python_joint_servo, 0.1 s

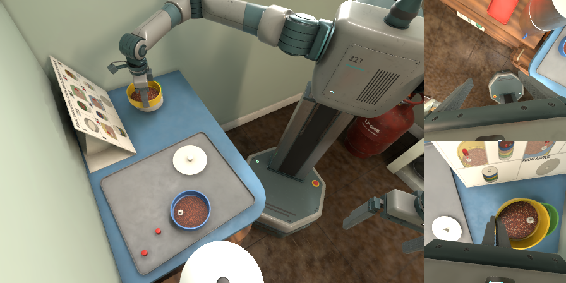R joints 105 109 -108 103 85 -86 47, 300 -722 154, 1 0 -100, -80 -61 -1, 5. L joints 101 29 -89 106 -79 94 -103, 560 99 319, 0 0 -100, 0 -100 0, 128. Torso joints 758. Base. Camera 869 -239 902, -55 -18 -81, -38 92 6
right.servo_j([1.825, 1.908, -1.884, 1.791, 1.475, -1.507, 0.819])
right.gripper.move(0.005)
left.servo_j([1.769, 0.513, -1.551, 1.853, -1.372, 1.633, -1.792])
left.gripper.move(0.128)
torso.move(0.758)
base.move(0.000, 0.000, 0.000)

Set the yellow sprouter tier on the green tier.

right.servo_j([1.800, 1.984, -1.824, 1.695, 1.474, -1.542, 0.627])
right.gripper.move(0.000)
left.servo_j([1.772, 0.512, -1.550, 1.850, -1.370, 1.636, -1.794])
torso.move(0.756)
